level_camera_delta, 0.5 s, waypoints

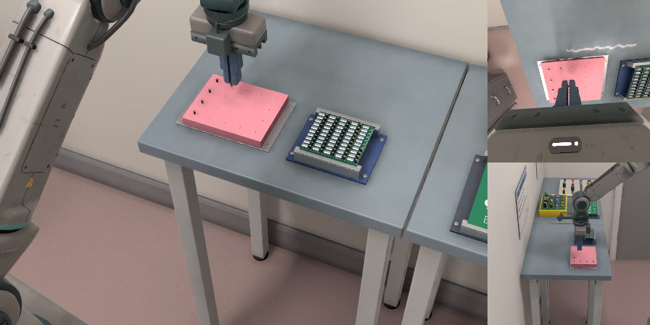R -61 782 866, 0 100 0, 91 0 -43, 3. Camera 1651, -4 76 65, 100 5 0

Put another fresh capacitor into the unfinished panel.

R672494395500500500497
